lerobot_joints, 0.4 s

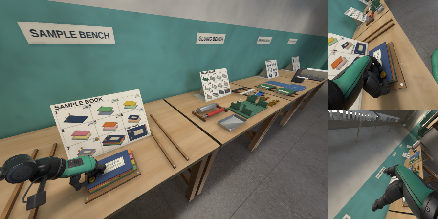R joints 45 78 66 144 81 -104 123, 202 -319 1459, 90 44 8, 41 -89 20, 96, tips 15 -12 123, 21 106 124, 4 106 125, -13 107 122, -28 104 102. L joints 79 88 -96 125 89 -36 -20, 390 246 865, 1 0 -100, -62 79 -1, 16, tips 17 -25 106, 17 -69 108, 6 -44 74, -10 -40 66, -21 -39 59. Torso joints 262. Base. Camera 139 -9 1337, 85 -9 -53, -10 -100 1
{"right_j1.pos": 45.3, "right_j2.pos": 77.7, "right_j3.pos": 65.6, "right_j4.pos": 143.7, "right_j5.pos": 81.3, "right_j6.pos": -104.0, "right_j7.pos": 122.8, "right_grip.pos": 100, "right_thumb_x.pos": 15.0, "right_thumb_y.pos": -12.0, "right_thumb_z.pos": 123.1, "right_index_x.pos": 21.1, "right_index_y.pos": 105.7, "right_index_z.pos": 124.2, "right_middle_x.pos": 4.0, "right_middle_y.pos": 106.3, "right_middle_z.pos": 125.3, "right_ring_x.pos": -12.5, "right_ring_y.pos": 106.7, "right_ring_z.pos": 121.6, "right_little_x.pos": -28.1, "right_little_y.pos": 104.4, "right_little_z.pos": 102.2, "left_j1.pos": 79.5, "left_j2.pos": 88.1, "left_j3.pos": -95.8, "left_j4.pos": 125.2, "left_j5.pos": 88.5, "left_j6.pos": -36.1, "left_j7.pos": -20.1, "left_grip.pos": 16, "left_thumb_x.pos": 17.4, "left_thumb_y.pos": -25.4, "left_thumb_z.pos": 106.2, "left_index_x.pos": 17.0, "left_index_y.pos": -68.6, "left_index_z.pos": 108.0, "left_middle_x.pos": 6.2, "left_middle_y.pos": -43.5, "left_middle_z.pos": 73.9, "left_ring_x.pos": -9.6, "left_ring_y.pos": -40.4, "left_ring_z.pos": 65.6, "left_little_x.pos": -21.4, "left_little_y.pos": -39.2, "left_little_z.pos": 59.5, "t1.pos": 261.5, "forward.pos": 0.0, "left.pos": 0.0, "turn_left.pos": 0.0}

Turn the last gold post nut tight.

{"right_j1.pos": 45.3, "right_j2.pos": 77.8, "right_j3.pos": 65.6, "right_j4.pos": 143.7, "right_j5.pos": 81.3, "right_j6.pos": -104.0, "right_j7.pos": 122.8, "right_grip.pos": 100, "right_thumb_x.pos": 14.9, "right_thumb_y.pos": -12.0, "right_thumb_z.pos": 123.1, "right_index_x.pos": 21.1, "right_index_y.pos": 105.6, "right_index_z.pos": 124.2, "right_middle_x.pos": 3.9, "right_middle_y.pos": 106.3, "right_middle_z.pos": 125.3, "right_ring_x.pos": -12.6, "right_ring_y.pos": 106.7, "right_ring_z.pos": 121.6, "right_little_x.pos": -28.2, "right_little_y.pos": 104.3, "right_little_z.pos": 102.2, "left_j1.pos": 78.2, "left_j2.pos": 89.6, "left_j3.pos": -95.9, "left_j4.pos": 129.3, "left_j5.pos": 72.6, "left_j6.pos": -34.3, "left_j7.pos": 2.8, "left_grip.pos": 16, "left_thumb_x.pos": 17.4, "left_thumb_y.pos": -25.2, "left_thumb_z.pos": 106.2, "left_index_x.pos": 16.6, "left_index_y.pos": -68.7, "left_index_z.pos": 108.0, "left_middle_x.pos": 6.3, "left_middle_y.pos": -43.6, "left_middle_z.pos": 74.0, "left_ring_x.pos": -9.7, "left_ring_y.pos": -40.4, "left_ring_z.pos": 65.2, "left_little_x.pos": -21.0, "left_little_y.pos": -39.2, "left_little_z.pos": 59.0, "t1.pos": 261.5, "forward.pos": -0.2, "left.pos": 0.0, "turn_left.pos": 0.0}
